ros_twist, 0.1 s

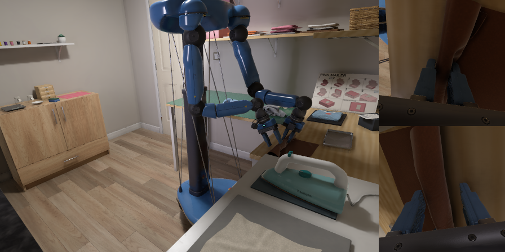R 446 -33 845, 50 1 -86, -86 -1 -50, 54. L 472 77 832, -29 -1 -96, 96 1 -29, 22. Base. Camera 831 -1129 1380, -63 69 -36, 76 65 -6

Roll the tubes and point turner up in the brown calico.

right_twist: {linear: {x: 0.005, y: -0.002, z: -0.004}, angular: {x: 0.00, y: 0.00, z: 0.00}}
right_gripper: {position: 0.054}
left_twist: {linear: {x: 0.003, y: 0.001, z: -0.002}, angular: {x: 0.02, y: 0.63, z: 0.02}}
left_gripper: {position: 0.012}
cmd_vel: {linear: {x: 0.000, y: 0.000}, angular: {z: 0.00}}
